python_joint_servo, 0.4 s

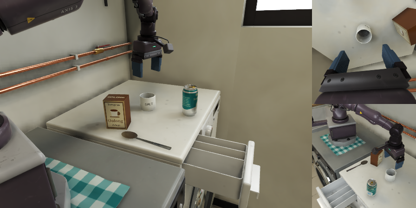R joints 8 69 54 60 -47 70 -57, 524 163 152, -1 9 -100, -100 -8 0, 88. Camera 15 -365 338, 66 64 -40, 68 -73 -3
arm.servo_j([0.143, 1.201, 0.935, 1.054, -0.827, 1.216, -1.000])
arm.gripper.move(0.088)

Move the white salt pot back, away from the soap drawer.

finish()
